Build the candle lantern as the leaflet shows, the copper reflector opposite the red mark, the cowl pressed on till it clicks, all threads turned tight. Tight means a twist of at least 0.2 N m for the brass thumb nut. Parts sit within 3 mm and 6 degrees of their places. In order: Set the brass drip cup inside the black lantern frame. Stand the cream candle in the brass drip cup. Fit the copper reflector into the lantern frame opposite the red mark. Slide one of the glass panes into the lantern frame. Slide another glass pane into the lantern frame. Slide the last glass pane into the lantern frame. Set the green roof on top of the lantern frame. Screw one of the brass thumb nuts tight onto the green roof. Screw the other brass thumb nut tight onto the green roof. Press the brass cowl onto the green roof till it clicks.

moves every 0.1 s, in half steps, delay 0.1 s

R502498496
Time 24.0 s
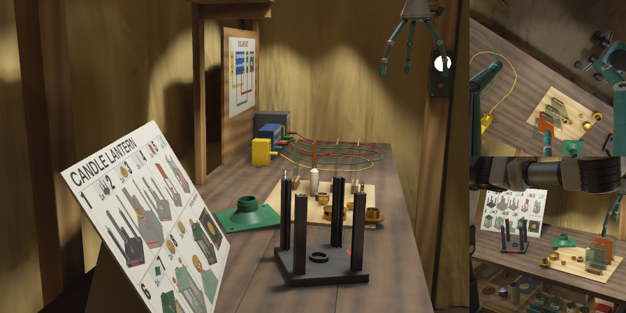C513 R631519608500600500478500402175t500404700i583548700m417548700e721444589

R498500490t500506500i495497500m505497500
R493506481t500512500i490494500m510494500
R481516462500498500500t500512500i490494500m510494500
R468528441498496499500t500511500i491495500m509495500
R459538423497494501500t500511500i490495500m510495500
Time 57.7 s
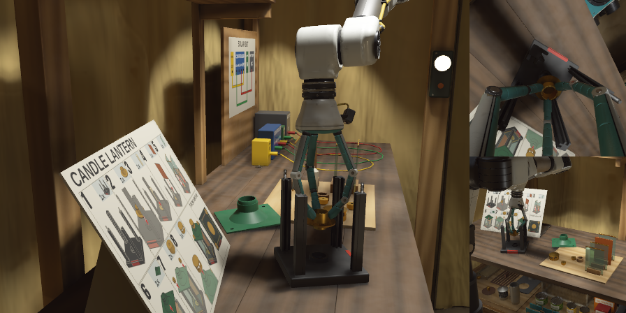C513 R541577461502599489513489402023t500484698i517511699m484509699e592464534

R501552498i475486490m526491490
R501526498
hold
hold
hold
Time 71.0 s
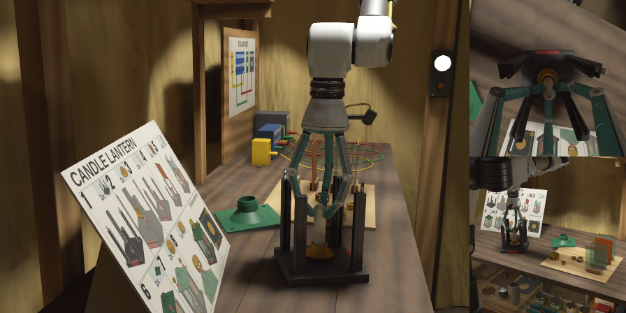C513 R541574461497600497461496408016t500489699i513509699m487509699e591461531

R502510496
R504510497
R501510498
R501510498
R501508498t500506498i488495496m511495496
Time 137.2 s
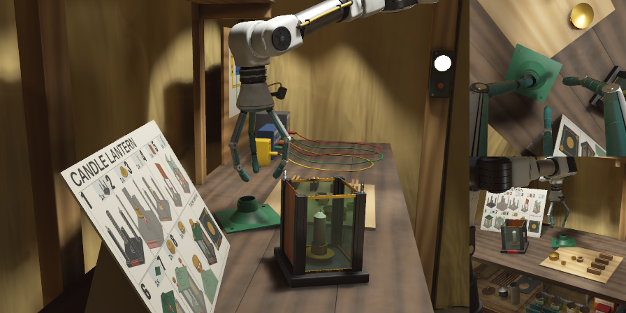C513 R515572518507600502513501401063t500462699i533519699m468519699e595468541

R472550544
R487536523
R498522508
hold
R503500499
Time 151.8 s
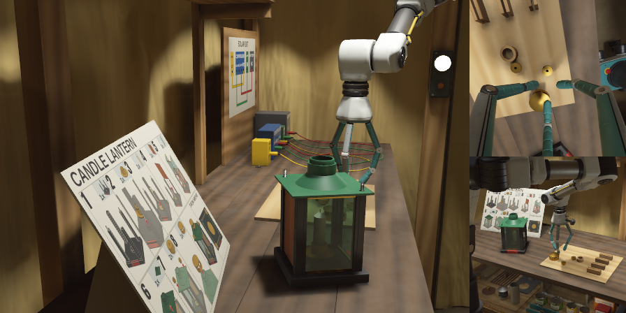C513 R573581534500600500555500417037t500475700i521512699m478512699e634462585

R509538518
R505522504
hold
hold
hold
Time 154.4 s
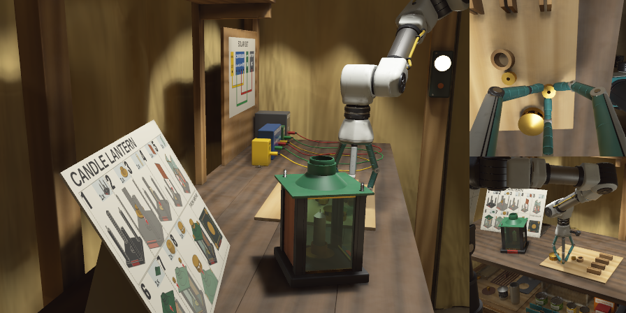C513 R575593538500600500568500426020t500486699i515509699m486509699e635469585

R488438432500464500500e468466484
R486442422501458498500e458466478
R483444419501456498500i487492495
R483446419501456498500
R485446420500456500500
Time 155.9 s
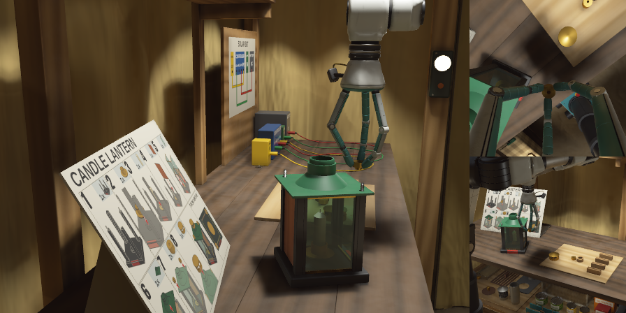C513 R565558490500600500599500511020t500486699i515509699m486509699e608450563

R485460420500456500500
R485466420500456500500
R485474420500456500500
R483480419500456500500e467490440
R485488420500456500500
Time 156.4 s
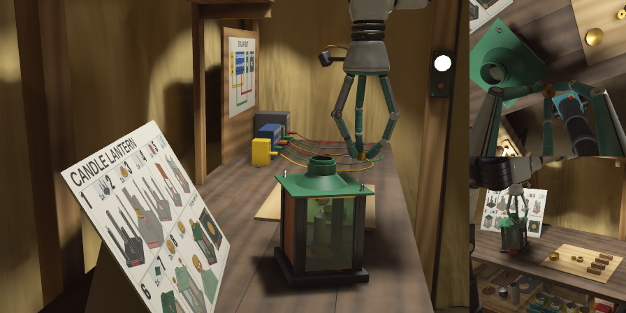C513 R561549473500600500590500543020t500486699i515509699m486509699e600446550

R483490419500456500500
R485492420500456500500
R486494422500456500500
R488502432499462502500
R491512445499470502500
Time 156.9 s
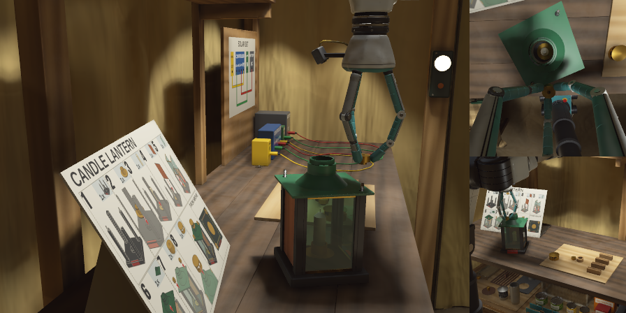C513 R558548456500600500571500571020t500486699i515509699m486509699e593446535

R495522464499482502500
R498526481e493512481
R501518494e497506492
hold
hold
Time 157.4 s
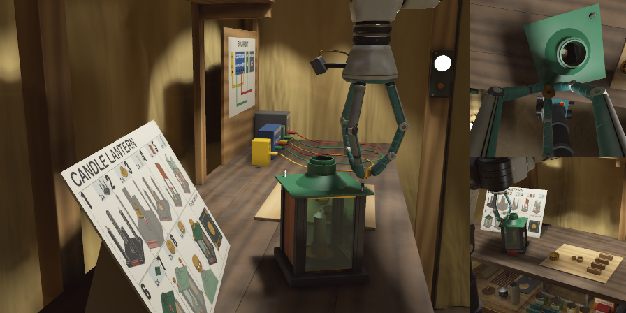C513 R556552449500600500560500580020t500486699i515509699m486509699e590449529

R501498498500500500500
hold
hold
R502500496500498500500
R502502496500490500500
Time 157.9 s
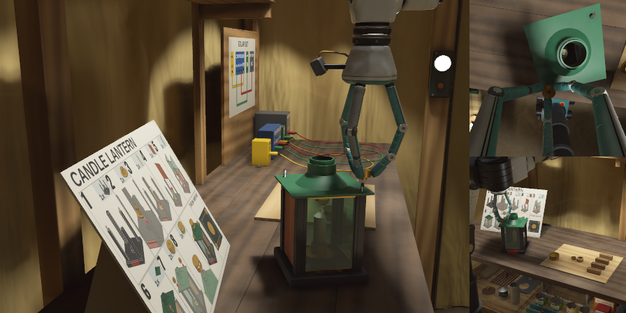C513 R556552449500600500560500580020t500486699i515509699m486509699e590449529

R502504496500482500500
R501506498500476500500
R501508498502474501500
R501510498502474501500
R504512497500472500500
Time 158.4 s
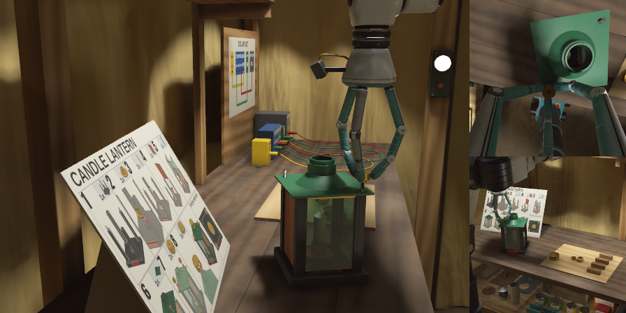C513 R556553449500600500550500587020t500486699i515509699m486509699e590450528

R504512497500472500500
R503512499500474500500
R501508498
R501502498500492500500
hold
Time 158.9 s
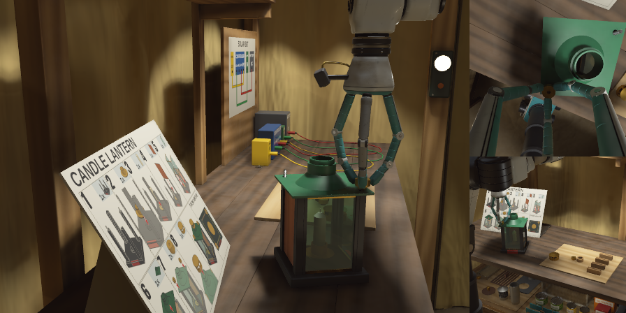C513 R556556449500600500532500595020t500486699i515509699m485508699e590452528

Ri487490495m513493495
hold
R502500496500504500500t500511497i486489494m515492494
R502500496500532500500t500512496i484489493m516491493
R501500498500564500500i483489493e500498500
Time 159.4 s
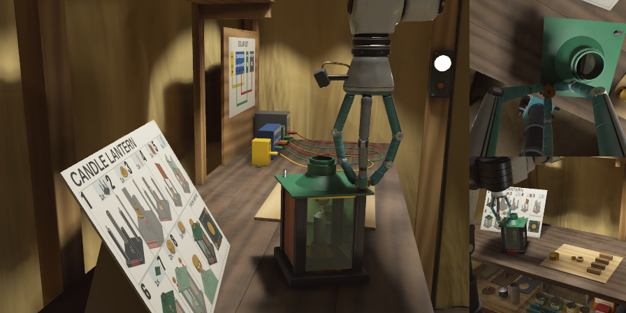C513 R556556449500600500533500594020t500486699i515509699m486508699e590452528

R499500497500598500500t500514495i480488492m518490492
R499498497502618501500i479489492m517489493
R498500499500628500500t501515495e500500500
R500500500500632500500i477488491m519487492
R500498500500634500500t501516494i476488490m520487491
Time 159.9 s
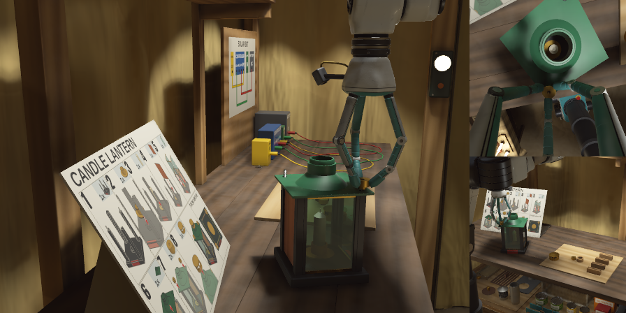C513 R556556449500600500590500544019t500486699i516508699m487509698e590452528

R500498500500636500500
R500500500500636500500i476488490e501502503
R503500499500636500500
R503498499500634500500
R503498499500634500500
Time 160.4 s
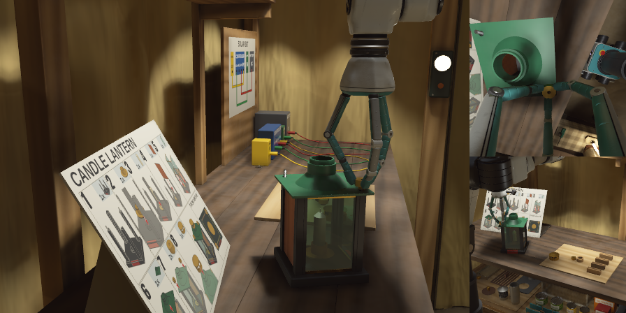C513 R556556449500600500584500446019t500486699i515508699m487508698e590453528

R504500500500634500500e501502503
R505500498500636500500
R505500498500636500500
R504498497500636500500
R504498497500634500500e500508504
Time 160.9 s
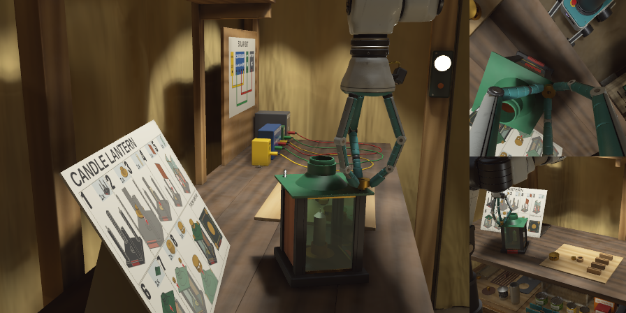C513 R556557449500600500499500400019t500486699i515508699m486508698e590454529

R504500497500634500500
R504500495500634500500
R504500495499636502500e499504502
R504498495499636502500
R503498495500636500500e498500499
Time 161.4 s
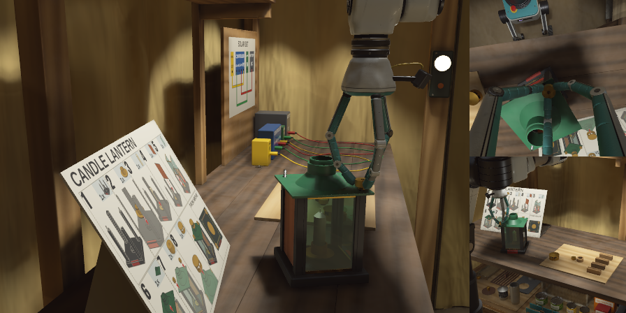C513 R556557450500600500414500448019t500486699i515508699m487508698e590455530

R503500495500634500500
R503500495500634500500
R503500495500634500500e499504502
R501500494500636500500t501516495i476488490m520487491
R500500496500636500500
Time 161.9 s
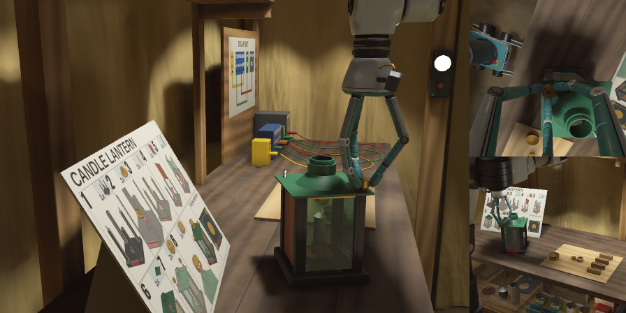C513 R557557449500600500411500546019t500486699i515508699m487508698e590456530

R500500496502634501500t501512496i482491493m515490494
R500500496500622500500t500504499i494497498m506497498e501508503
R500500496500602500500t500499500i501500500m500501500
R501498498499566502500i501500500m499500500
R500498500502528501500t500498500i501500500m499500500
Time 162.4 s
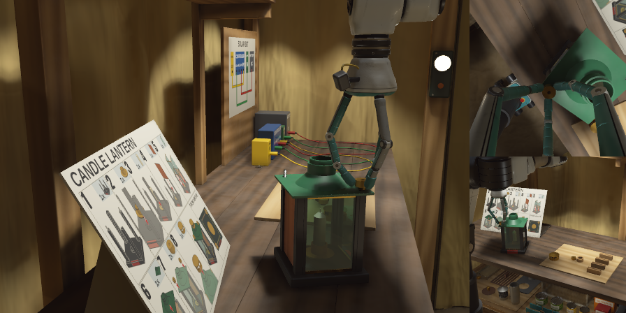C513 R556557449500600500481500598022t500485699i517509699m485510699e590457530

R502496501502480501500t500498500i501501500m498500500
R500494500502438501500t500497500i502502500m498501500
R502494501500402500500i501501500m499501500e499488502
R503494499500382500500t500498500
R503494499500370500500t500498500m499501500
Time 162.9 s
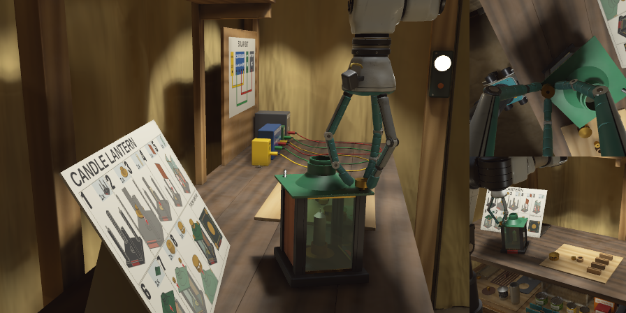C513 R556556449500600500451500587027t500481699i519511699m483510699e590457530

R503496499500366500500t500498500
R500498500500364500500t500498500e499496502
R502498501501364498500m499500500
R501498498500366500500
R501498498500366500500
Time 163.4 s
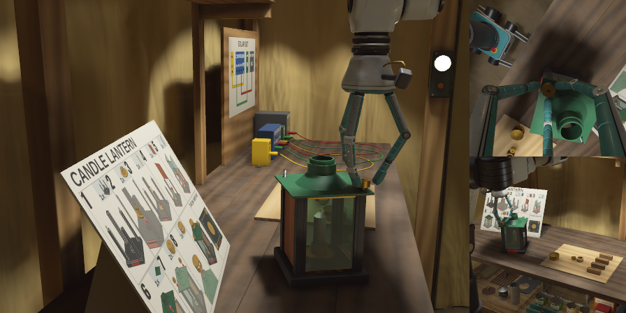C513 R556556450500600500400500504030t500478699i519511699m482511699e590455530

R501500498500366500500
R500498500502364501500
R501498498502364501500
R501498498502364501500
R501498498501364498500
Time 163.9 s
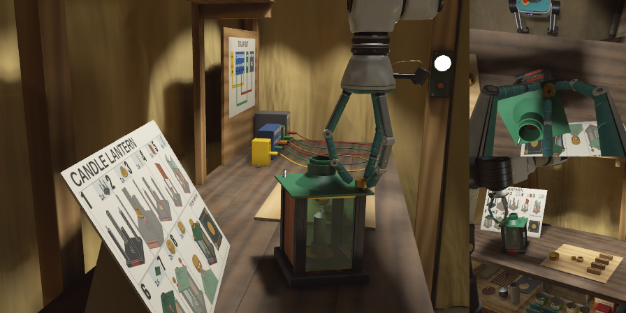C513 R556556450500600500444500417030t500478699i519511699m482511699e591456531

R499498497501366498500
R500498496500366500500
R500498496500366500500
R502498496502364501500
R502498496502364501500
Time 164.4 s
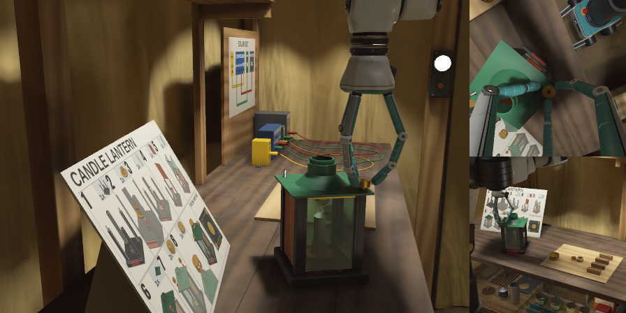C513 R556556450500600500541500409030t500478699i519511699m482511699e590457530

R502498496500364500500
R502498496500364500500
R502498496500364500500
R502498496500366500500
R503500495500366500500
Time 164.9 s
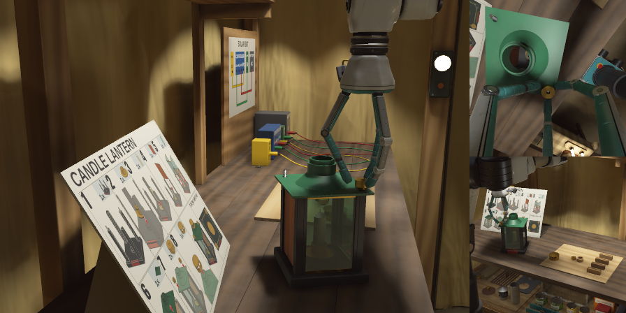C513 R556556449500600500599500488030t500478699i519511699m482511699e590457530

R503500495500366500500
R502500496500364500500
R504500497500366500500t500502500i498499500m501499500
R504502497500378500500t500504500i496498500m503498500
R504502497500396500500
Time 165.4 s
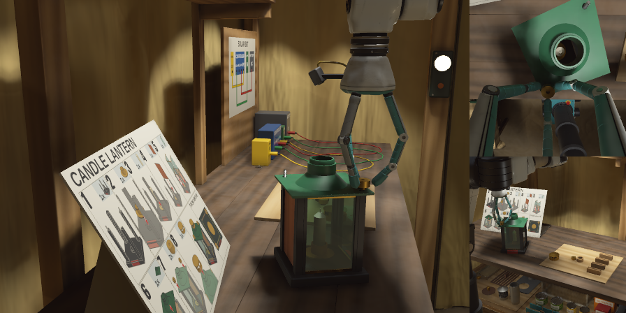C513 R556556449500600500563500577028t500480699i518510699m482510699e590458530

R504502497500432500500t500504500i496498500m503498500
Rt500504500i501500500m503498500
Rt500500501i501500500m503498500
Rt500502499i496496498m503499499
R501498498t500509496i486491495m510495496
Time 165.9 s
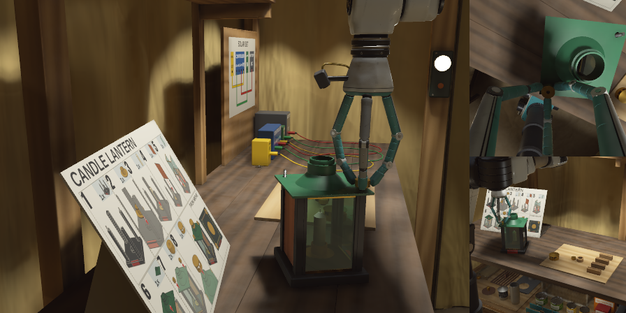C513 R556557449500600500529500596023t500483700i516510699m485508699e590458530

R501498498502506501500t500513495i482489493m514492494
R501498498502532501500i484490494
R502498496499564502500
R500498496499598502500
R499498497499618502500
R499498497500630500500m512491495
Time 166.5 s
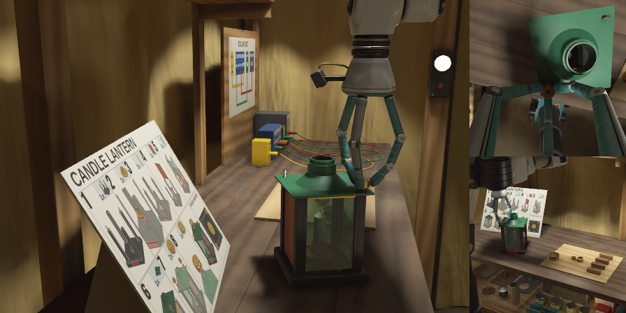C513 R556557449500600500558500582019t500484698i514509699m487508698e591459530

R499498497500634500500
R499498497500636500500t500513496i482489493m515489494
R499498497500636500500t500514495i480488492m517488493
R499498497500636500500t500516495i478486491m519487492
R499498497500636500500
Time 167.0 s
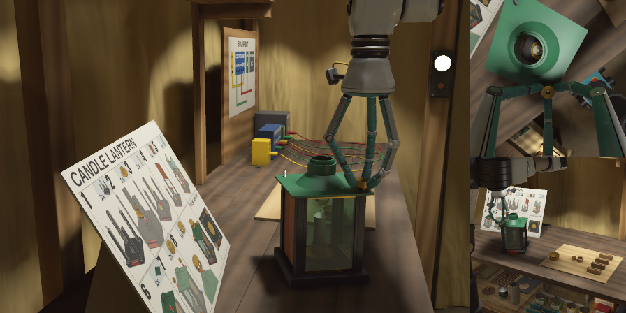C513 R556557449500600500600500496019t500485698i514509699m487508698e591463531

R501498498500636500500
R501498498502636501500i477486491m518486492
R501498498502636501500
R501498498502634501500e488402479
R500498500499636502500
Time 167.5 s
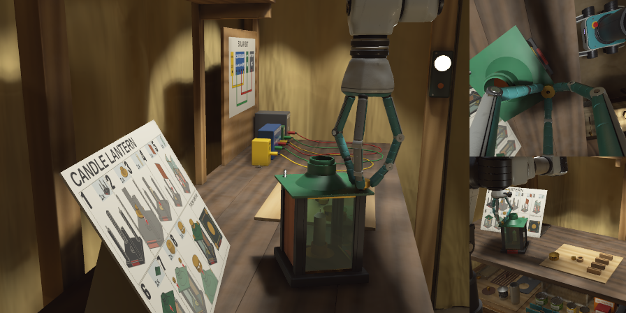C513 R556557449500600500548500412019t500485698i514509699m487508698e592468532

R500498500499636502500t500517494i479488491m518488492
R500498500500636500500e499488502
R500498500498636499500
R501498498500636500500e499498502
R503498499500636500500
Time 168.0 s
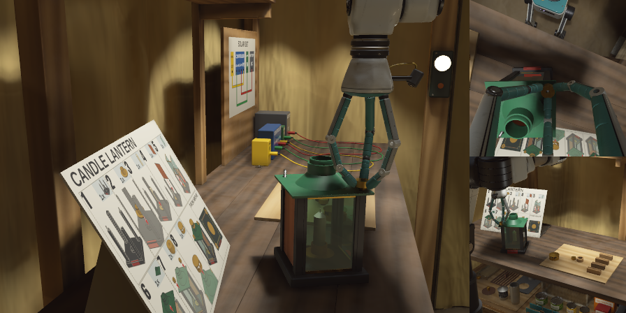C513 R556557449500600500451500413019t500484699i514509699m487508698e590455529

R503498499500636500500
R503498499500636500500e503506508
R503498499500636500500
R504498497502636501500t500515495i480488492m515488494
R504498497502636501500t500517494i478487490m517486492e500506500
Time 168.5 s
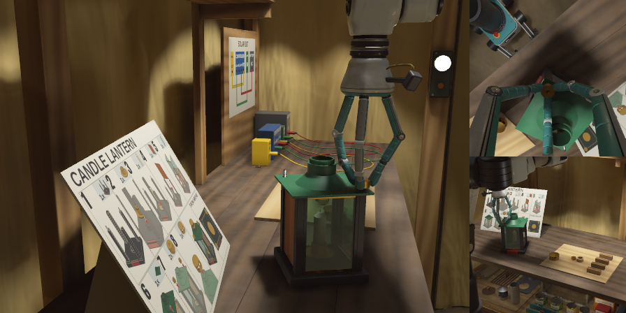C513 R556557449500600500400500497019t500484699i514509699m487508698e590456530

R502498496500636500500t500515495i480488492m515487494
R502498496499634502500t500517494i478487490m518486492
R502498496499632502500t500513496i484490494m514490495e502508505
R504498497500622500500t500504499i495496498m505497498
R502498496500604500500t500499500i501500500m500501500
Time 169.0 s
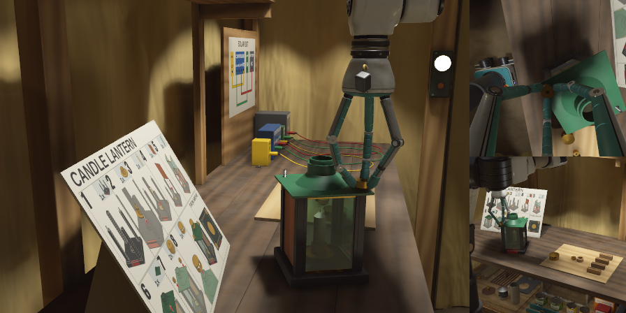C513 R556557449500600500445500583019t500484699i513509699m486507699e590458530

R501498498500568500500t500499500i501500500m499501500
R501496498500528500500t500498500i501501500m499500500
R501496498500480500500t500498500i502501500m498500500e500490500
R501494498502438501500t500498500
R501494498502402501500i501501500
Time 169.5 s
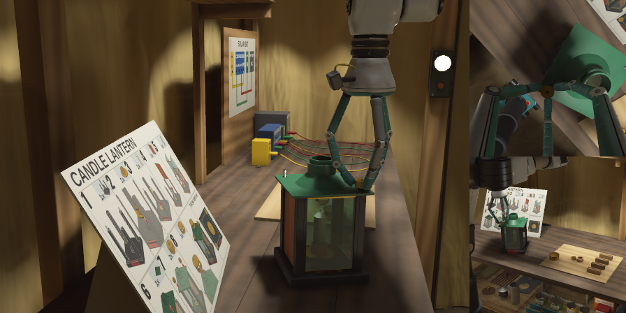C513 R556557449500600500485500599025t500481699i516510699m484509699e591459531

R501496498500380500500t500499500i502501500m498501500
R501496498500370500500t500499500e501494503
R501496498500366500500t500499500
R501496498502366501500
R501498498500366500500t500499500e497492496
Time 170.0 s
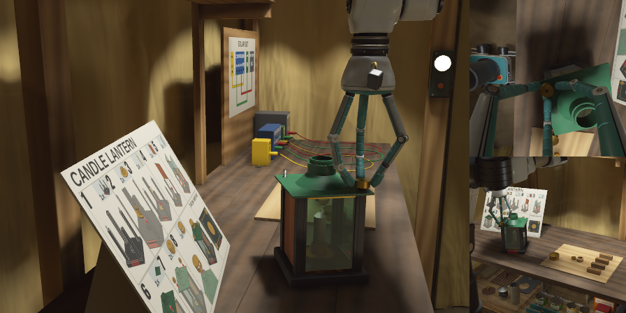C513 R556556449500600500416500554030t500479699i518511699m482510699e590457530

R501498498501366498500
R501498498501364498500
R502498496500364500500e498498499
R500498496500364500500
R499498497502364501500m499501500e500492500
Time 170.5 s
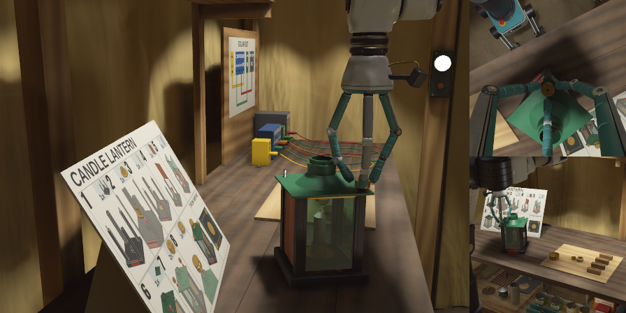C513 R556556449500600500410500456030t500478699i518511699m482510699e590456530

R501498498502364501500
R502498496500366500500
R502498496500366500500
R502498496500366500500
R502498496502364501500
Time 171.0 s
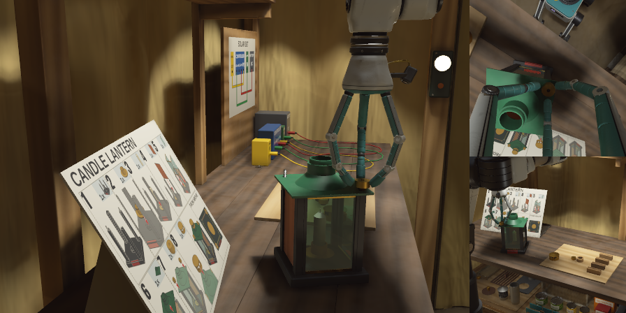C513 R556556449500600500490500400031t500478699i518511699m481511699e590455530

R502500496502364501500
R502500496502364501500
R502498496501364498500
R504498497501364498500
R504498497500366500500
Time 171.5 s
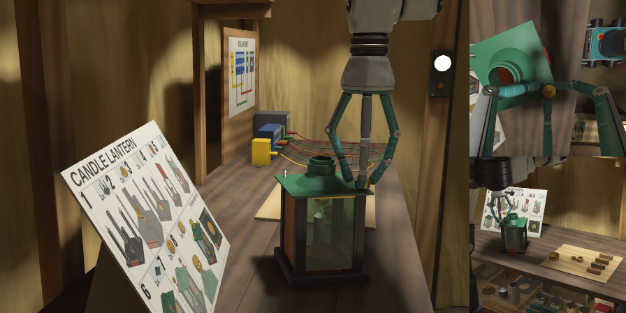C513 R555556449500600500580500440031t500478699i519511699m481511699e590456530

R504498497500366500500
R504498497500366500500
R504498497500364500500
R502500496500364500500
R501500498500366500500t500502500i498498500m502499500
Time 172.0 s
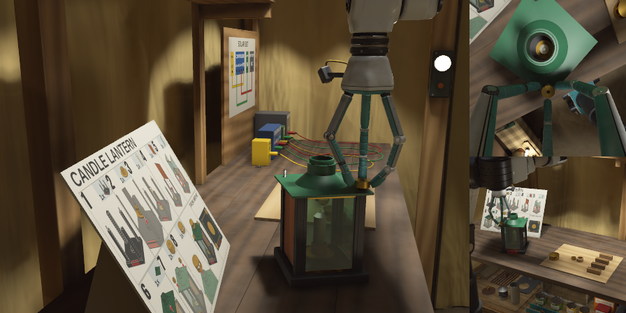C513 R556556449500600500593500536031t500478699i519511699m481511699e590457530

R503502499500378500500t500504500i496497500m504498500
R503502499500396500500
R503502499500432500500t500504500i496498500m504498500
Rt500504500i499500500m504498500
Rt500499500m500500501
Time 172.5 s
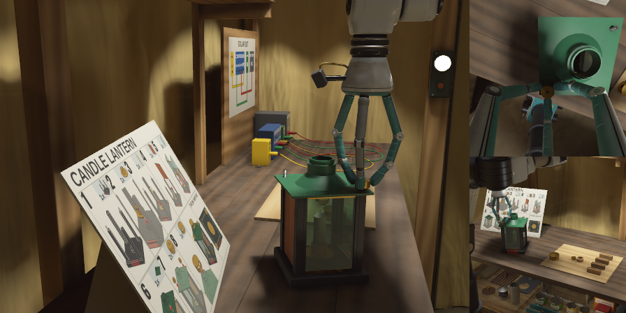C513 R556557449500600500534500594023t500482699i515509700m484509699e590457530

R502498496t500506498i491494497m508496497
Rt500511496i484490494m515492494
R502498496500506500500i486491494
R502498496499532502500t500511496i485491494m516491494
R504498497501564503500
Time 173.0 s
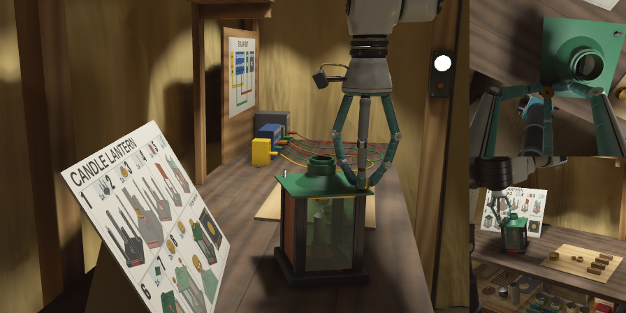C513 R556557449500600500532500595019t500484699i513507699m486508699e590457530

R504498497502598501500t500511497i484492494
R504498497500618500500i483492493m516489493
R502498496500630500500t500512496i482493493
R503498499499634502500t500512496i481493493m516488493
R502498496500636500500t500513496i480493493
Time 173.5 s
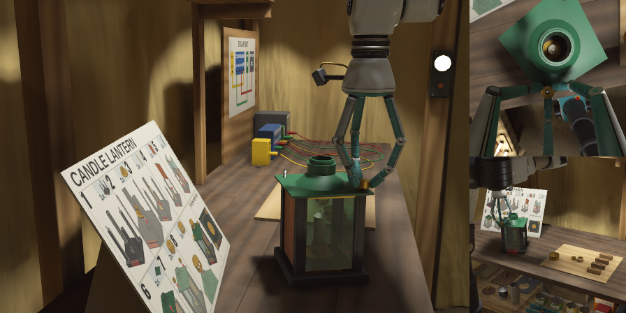C513 R556557449500600500590500544019t500484698i514507699m487509699e591460531

R504498497500636500500t500514495i478491491m519487491
R502498496500636500500t500516495i477490491m520486491
R502498496500636500500
R502498496500636500500
R502498496500636500500e491426482
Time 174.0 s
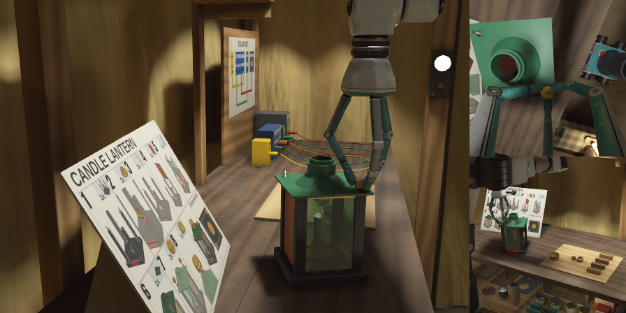C513 R556557449500600500584500446019t500484698i514507699m486508699e591464532

R502498496500634500500
R502498496502634501500
R502498496500636500500e498492499
R500498496500636500500
R500498496499636502500i477492491
